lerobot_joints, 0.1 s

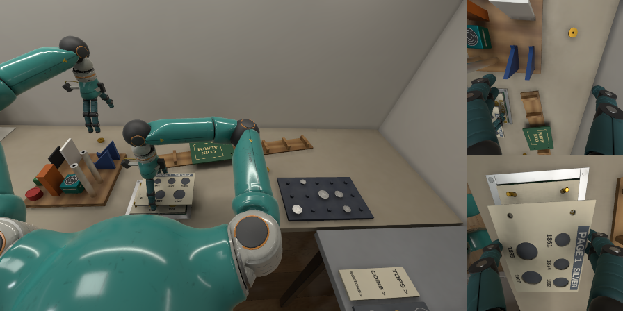R joints 120 33 -67 111 -84 99 -75, 373 40 62, 1 -4 -100, 100 -1 1, 126, tips 0 -76 145, 12 68 147, -12 68 147. L joints 138 65 -93 68 -68 99 31, 608 261 189, 0 0 -100, 100 0 0, 126, tips 0 83 140, 12 -82 142, -12 -82 142. Torso joints 354. Base. Camera -91 -154 651, 72 -9 -68, -6 -100 6
{"right_j1.pos": 119.9, "right_j2.pos": 33.0, "right_j3.pos": -67.2, "right_j4.pos": 110.8, "right_j5.pos": -83.6, "right_j6.pos": 99.0, "right_j7.pos": -74.5, "right_grip.pos": 100, "right_thumb_x.pos": 0.0, "right_thumb_y.pos": -75.6, "right_thumb_z.pos": 144.9, "right_index_x.pos": 11.5, "right_index_y.pos": 68.2, "right_index_z.pos": 146.7, "right_middle_x.pos": -11.5, "right_middle_y.pos": 68.1, "right_middle_z.pos": 146.7, "left_j1.pos": 138.4, "left_j2.pos": 65.4, "left_j3.pos": -93.1, "left_j4.pos": 67.9, "left_j5.pos": -68.4, "left_j6.pos": 98.8, "left_j7.pos": 31.5, "left_grip.pos": 100, "left_thumb_x.pos": 0.0, "left_thumb_y.pos": 83.0, "left_thumb_z.pos": 140.3, "left_index_x.pos": 11.5, "left_index_y.pos": -82.3, "left_index_z.pos": 141.5, "left_middle_x.pos": -11.5, "left_middle_y.pos": -81.7, "left_middle_z.pos": 141.8, "t1.pos": 353.7, "forward.pos": 0.0, "left.pos": 0.0, "turn_left.pos": 0.0}

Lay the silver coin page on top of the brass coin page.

{"right_j1.pos": 119.8, "right_j2.pos": 32.8, "right_j3.pos": -67.3, "right_j4.pos": 110.8, "right_j5.pos": -83.7, "right_j6.pos": 98.9, "right_j7.pos": -74.8, "right_grip.pos": 89, "right_thumb_x.pos": 0.0, "right_thumb_y.pos": -43.6, "right_thumb_z.pos": 151.9, "right_index_x.pos": 11.5, "right_index_y.pos": 50.2, "right_index_z.pos": 150.7, "right_middle_x.pos": -11.5, "right_middle_y.pos": 44.4, "right_middle_z.pos": 150.5, "left_j1.pos": 138.4, "left_j2.pos": 65.4, "left_j3.pos": -93.1, "left_j4.pos": 67.9, "left_j5.pos": -68.4, "left_j6.pos": 98.8, "left_j7.pos": 31.5, "left_grip.pos": 100, "left_thumb_x.pos": 0.0, "left_thumb_y.pos": 83.0, "left_thumb_z.pos": 140.4, "left_index_x.pos": 11.5, "left_index_y.pos": -82.4, "left_index_z.pos": 141.6, "left_middle_x.pos": -11.5, "left_middle_y.pos": -81.3, "left_middle_z.pos": 142.1, "t1.pos": 353.7, "forward.pos": -0.2, "left.pos": -0.1, "turn_left.pos": 0.0}
